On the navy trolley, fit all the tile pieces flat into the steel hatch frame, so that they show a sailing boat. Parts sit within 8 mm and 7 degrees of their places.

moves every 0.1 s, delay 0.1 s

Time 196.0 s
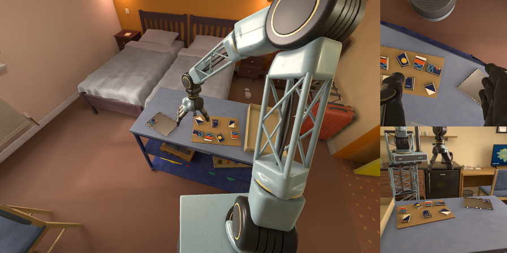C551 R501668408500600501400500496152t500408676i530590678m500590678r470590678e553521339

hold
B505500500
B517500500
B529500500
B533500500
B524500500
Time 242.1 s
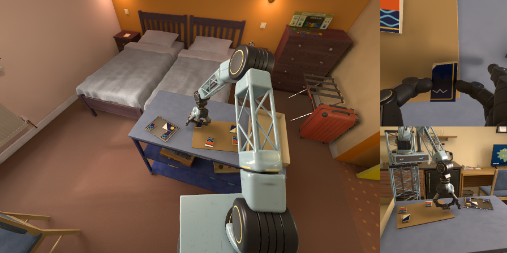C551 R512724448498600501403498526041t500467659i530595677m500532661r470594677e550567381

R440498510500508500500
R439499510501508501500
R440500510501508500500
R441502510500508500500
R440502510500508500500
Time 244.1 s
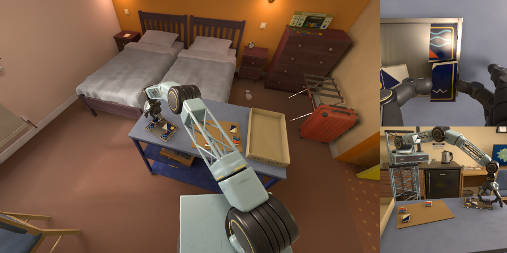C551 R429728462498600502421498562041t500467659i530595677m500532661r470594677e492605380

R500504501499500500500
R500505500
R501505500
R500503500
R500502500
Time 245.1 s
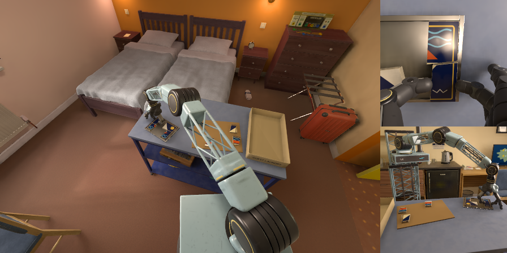C551 R429732462498600501421498562041t500467659i530595677m500532661r470594677e491609380

R500503500
hold
R500500500
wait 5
Rt500505498m500491497
R501499500t500500499m500499500
Rt500499500m500501500
hold
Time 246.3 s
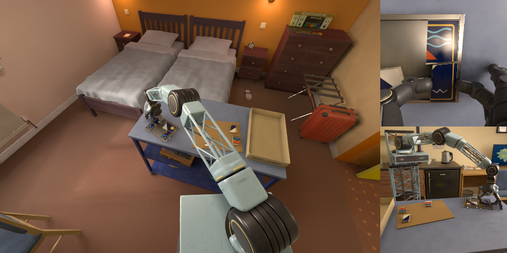C551 R429733463498600501421498562041t500467659i530595677m500532661r470594677e491610380

Rt500498500m500502500
Rt500496500i500510495m500503501r500510495
Ri500517491m500503500r500517491
Ri500517490m500502500r500517491
Ri500514491r500516489
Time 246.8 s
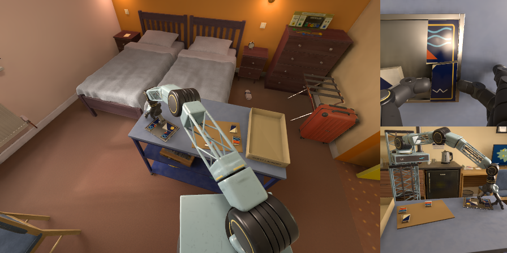C551 R429733463498600501421498562047t500464658i530607671m500535661r470606671e491610380

Ri500507494r500513490
Ri500508494r500510492
R500499499r500509493
R500497499
R500494500i500505496
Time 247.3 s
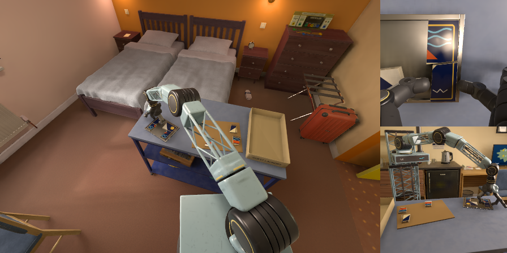C551 R429732462498600501421498562049t500463658i530617664m500535661r470623658e491610380

R504492498500503500500i500505495
R511492495500508500500i500505495
R522492490500516500500i500505496
R534493484500526500500
R544492478500533499500i500505496
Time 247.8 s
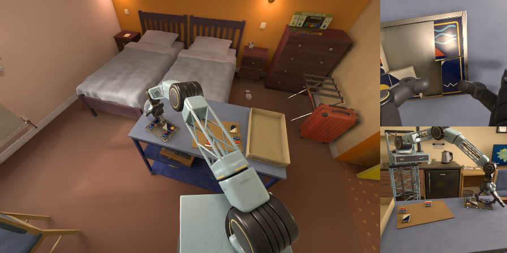C551 R436729459499600501433498574049t500463658i530620661m500535661r470625657e494601380

R550492475500537499500i500505496
R553492474500540500500i500503497
R554493474499541500500
R554494474499540500500
R553496474499540499500i500503497
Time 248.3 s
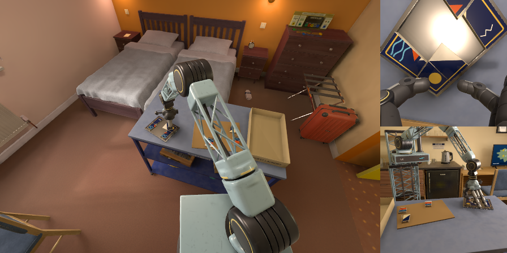C551 R462725446499600502498498600049t500463658i530622659m500535661r470625657e500576374

R553497474499540499500
R553497474500540499500
R553499474500540499500
R553500473499540499500
R553502474499540500500
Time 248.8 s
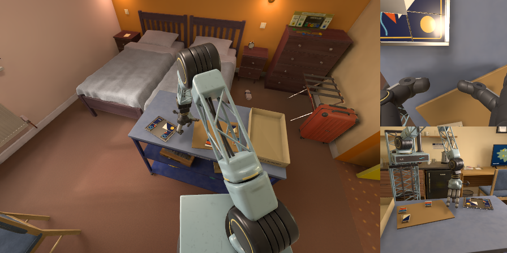C551 R491725433501600502567498574049t500463658i530622660m500535661r470625657e504561368

R553503475500540500500
R554504474500540499500
R553504474499539499500
R551505474499538499500
R548506476500536499500
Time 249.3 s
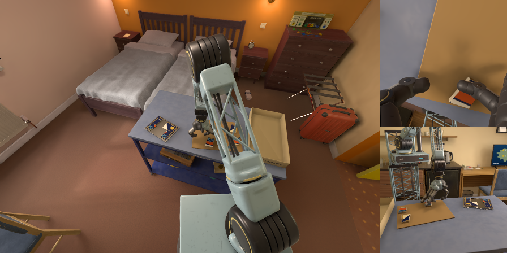C551 R522727418502600500600498502049t500463658i530622660m500535661r470625657e513555367

R539506481500529499500
R527506487500520500500
R516504492499511500500
hold
R500500499500501499500
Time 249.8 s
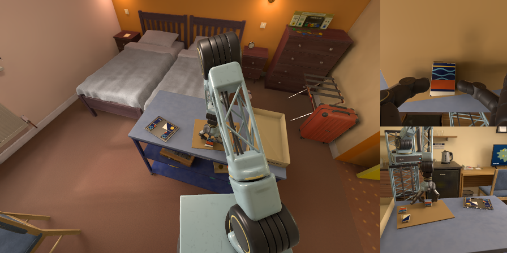C551 R535729411502600499595498469049t500463658i530622660m500535661r470625657e519554369

hold
hold
R501501500
R500504500
R499505499
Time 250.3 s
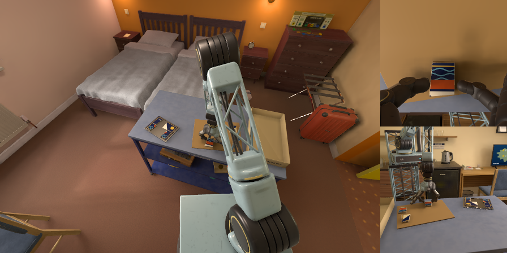C551 R535730411502600500595498469049t500463658i530622660m500535661r470625657e518555369

R499505499
R500505499
R500506500
R500504500
hold
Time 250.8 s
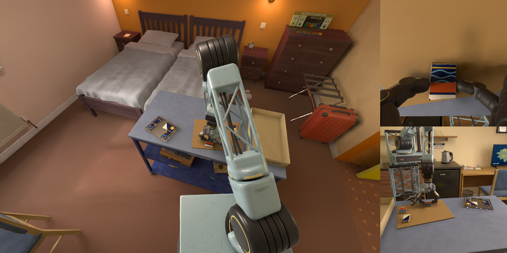C551 R534733411502600499595498469049t500463658i530622660m500535661r470625657e518557370

hold
R500500500
hold
Rt500503499i500503497m500496499
R500501500t500505499m500495499
hold
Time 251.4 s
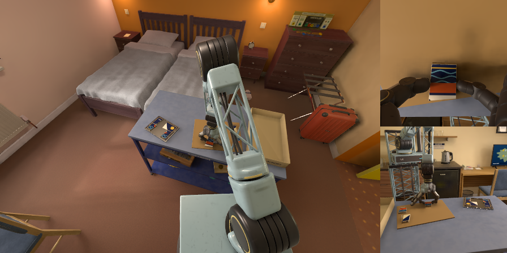C551 R534733411502600500595498469045t500465658i530622660m500533660r470625657e518557370

Rt500503500m500495500
Rt500503499i500503497m500497499
Rt500507498i500500499m500491497r500497503
Rt500511496i500497503m500485493r500493506
Rt500512496i500494505m500483493r500491508
Ri500493505r500492507
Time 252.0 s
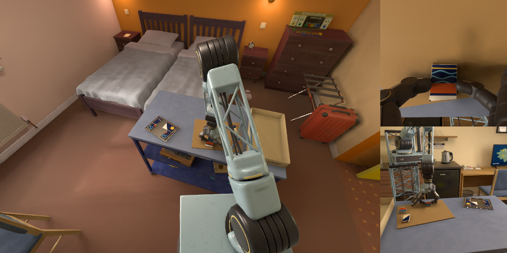C551 R534733411502600500595498469043t500466658i530618663m500532661r470621661e518557370

Ri500493505r500492506
Ri500494504r500492506
Ri500494504
Ri500493504r500495504
Ri500507495r500503497
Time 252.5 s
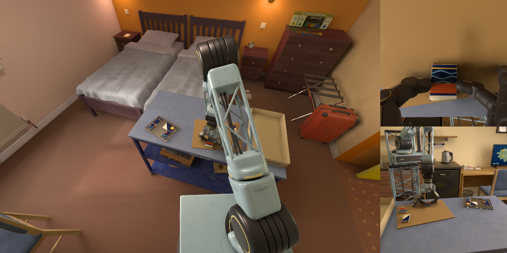C551 R534733411502600500595498469043t500466658i530608670m500532661r470610669e518557371

Ri500509494r500503497
Ri500509494r500506496
Ri500506495r500509494
Rr500509493
Ri500505496r500504497
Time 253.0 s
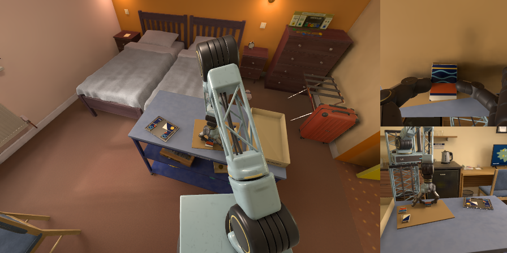C551 R534733411502600500595498469043t500466658i530616664m500532661r470617664e518557370

Ri500508494r500503497
hold
hold
hold
R500499500i500503497r500506495
R500497500
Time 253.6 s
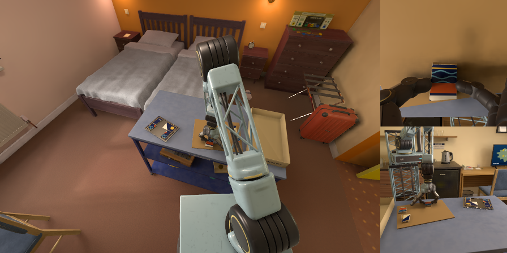C551 R534733411502600500595498469043t500466658i530623658m500532661r470616665e518557370

R500494500
R500491500i500504497r500506495
R500489500r500506495
R499489500500499500500i500502498r500506495
R494491501500494500500
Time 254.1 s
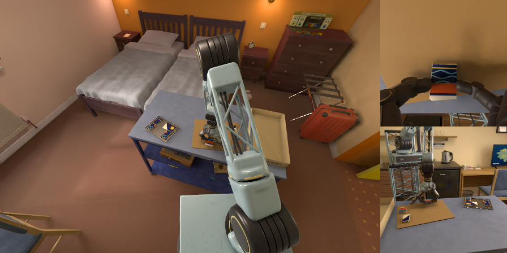C551 R534730411502600500595498469043t500466659i530626656m500532661r470622660e518555368

R487494503500488500500
R475495506500479500500
R464495508500470500500
R457494510499464500500
R454495510499461500500
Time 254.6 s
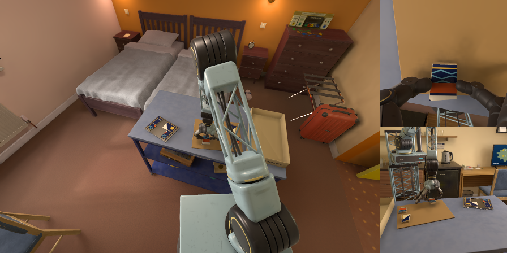C551 R524726413502600501600498498043t500466659i530627655m500532661r470625656e514552365

R452496511500459501500
R452497511500459501500
R453497511500459501500
R452498511500459500500
R452498511500460501500
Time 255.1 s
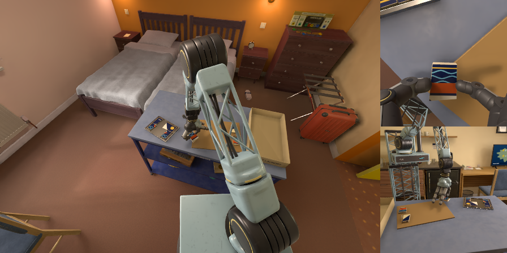C551 R499724419502600501574498567043t500466659i530627655m500532661r470625656e507554364

R452499510500460501500
R453501511501460501500e498511507
R452502511501460501500
R453503511500460501500
R453504510500459501500
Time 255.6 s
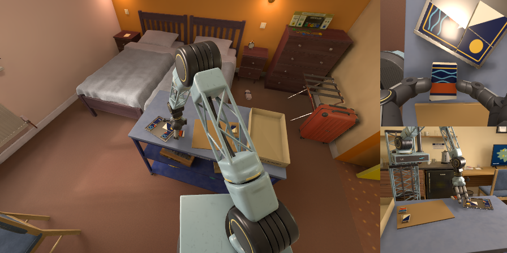C551 R471724425500600503500497600043t500466659i530626655m500532661r470625656e503561367

R453504511500459501500
R453505511500460501500
R456505510501463501500
R460505509501467501500
R470505507500475501500
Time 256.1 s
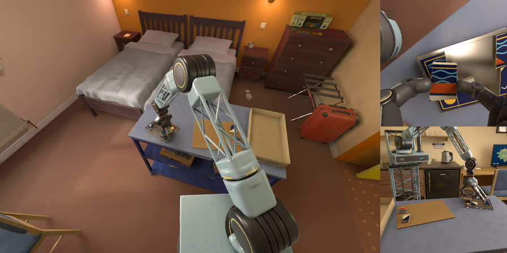C551 R447727430498600502433497574043t500466659i530626655m500532661r470625656e500573373

R481505504500483501500
R492503502
R498500500501498500500
hold
R500499500
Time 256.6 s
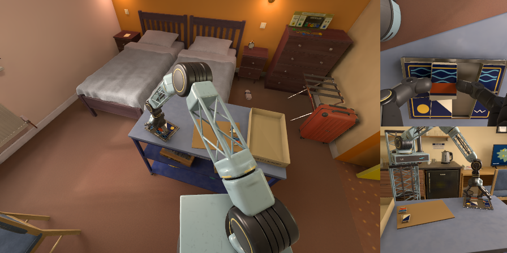C551 R440728432498600502419497558043t500466659i530626655m500532661r470625656e499577374

R500500500500500501500
R501501500499500501500
R502503501
R502505502499500500500
R501504501
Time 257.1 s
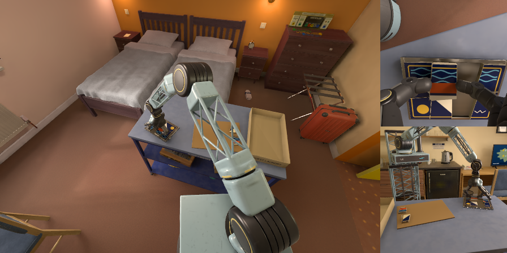C551 R440729432497600501419497558043t500466659i530626655m500532661r470625656e500578375

R501503500
R502502500
R502503500
R501503500
hold
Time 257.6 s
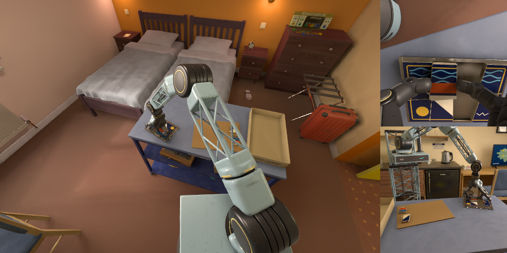C551 R440731433497600500419497558043t500466659i530626655m500532661r470625656e500580376

R500501499
R500501499
R500502500
R500501500
hold
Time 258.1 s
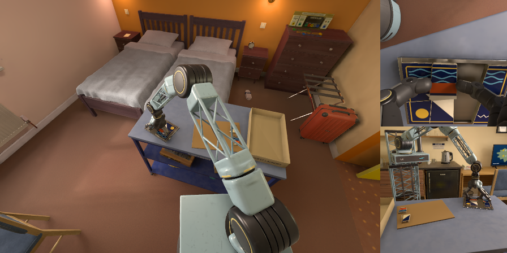C551 R440732433497600501419497558043t500466659i530626655m500532661r470625656e500581376

hold
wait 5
Rt500508497m500488496
Rt500502499m500497499
Rt500499500m500501500
hold
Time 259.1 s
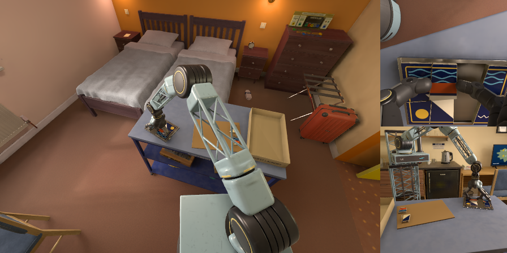C551 R440732433497600500419497558043t500466659i530626655m500532661r470625656e500581376

Rt500498500m500502500
Rt500497500m500502500
Rt500496500i500499501m500502500
Rt500497500
R500499500t500499500r500499500
Ri500499501
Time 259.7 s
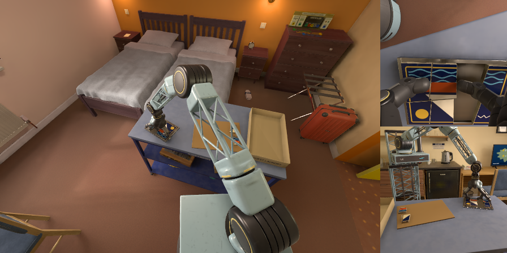C551 R440732433497600501419497558049t500463658i530626656m500535661r470625657e500581376

R500498500
R501495500r500501500
R503493500
R510493500500499500500
R520494501500498500500
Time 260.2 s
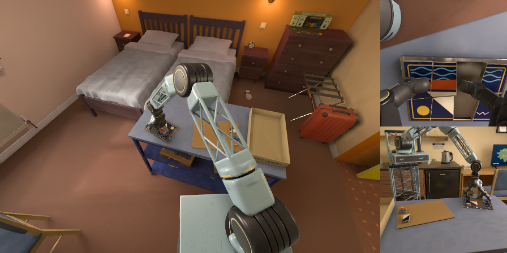C551 R441730433497600501419497558049t500463658i530625657m500535661r470626656e500579376

R535494503500497500500
R546493504500497500500
R555494504500496500500
R559494504499495500500
R560494504499495500500
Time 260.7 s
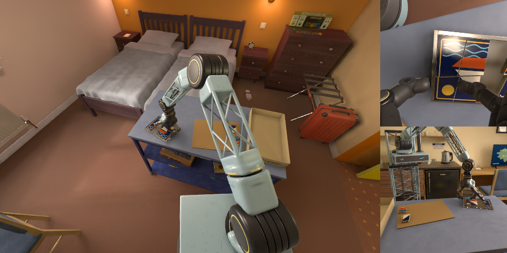C551 R463727434497600501415497553049t500463658i530625657m500535661r470625657e513572377

R560494504500496500500
R560496504500496499500
R560496504500496499500
R560497504499496500500
R560498504500495500500
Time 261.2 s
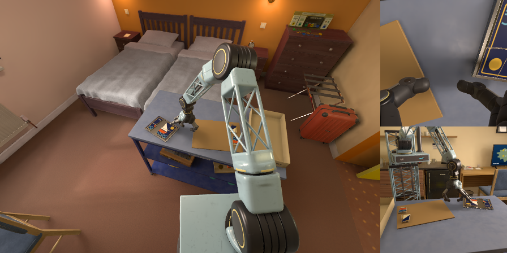C551 R495725437497600501411497546049t500463658i530625657m500535661r470625657e535565378

R560499505500495500500
R559499505500496500500
R560500504500496499500
R560501504500496499500
R559502504500495500500
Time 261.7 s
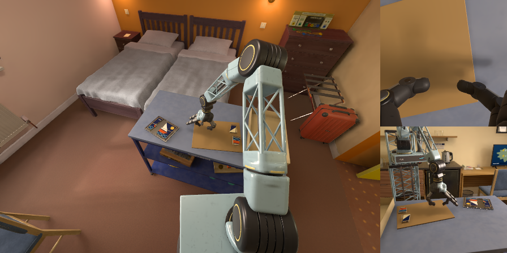C551 R527724439498600501407497538049t500463658i530625657m500535661r470625657e557562378

R559503505500495500500e546506495
R560504505500496500500
R560504505500496500500
R560504504500496500500
R558505503500496500500
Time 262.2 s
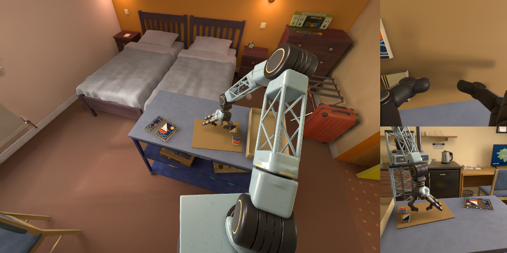C551 R562726442497600500404497529049t500463658i530625657m500535661r470625657e585566374

R554505504500496499500
R547505504500496499500
R534505502
R522504501501499500500
R510502501501499500500
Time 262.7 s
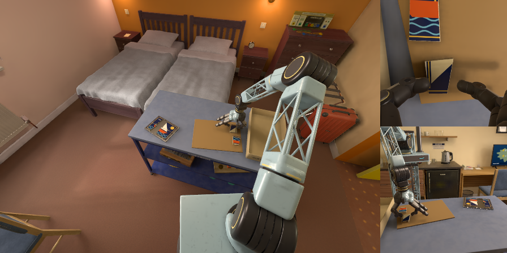C551 R582729444498600500403498524049t500463658i530625657m500535661r470625657e597571371

hold
hold
hold
R500501500
R500504500
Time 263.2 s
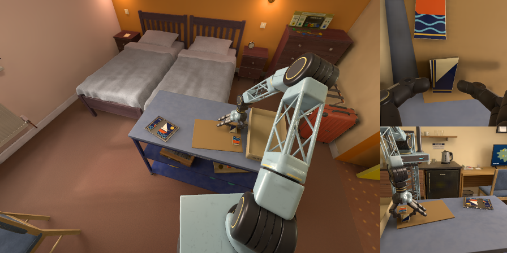C551 R584729444498600501403498523049t500463658i530625657m500535661r470625657e599571371

R500506499
R500505499
R500505499
R500505500
R500504500
